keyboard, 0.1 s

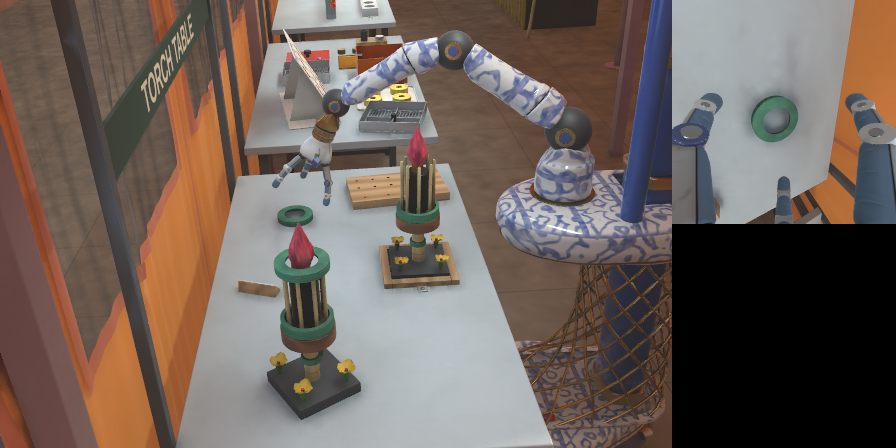R -143 869 1779, -42 91 -3, -78 -34 52, 142, tips 0 -82 146, 71 41 147, -71 41 146. Base. Camera 985, -3 49 87, 100 6 0

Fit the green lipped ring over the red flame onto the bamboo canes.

> a6 f7 w5 k2 e4 j1
